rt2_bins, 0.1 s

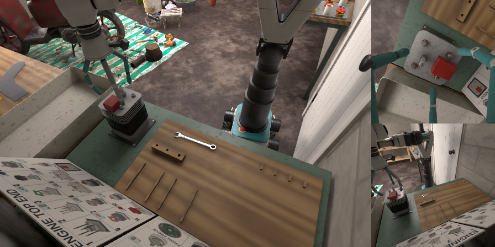R 500 -492 207, 0 0 -100, 97 -24 0, 110, tips 0 -61 200, 54 31 200, -53 30 199. Base. Camera 905 -74 662, -57 -25 -78, -32 94 -7

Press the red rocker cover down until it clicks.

0 133 128 129 128 128 128 94 128 128 128 128 128 128 128 128 128 128 128 128
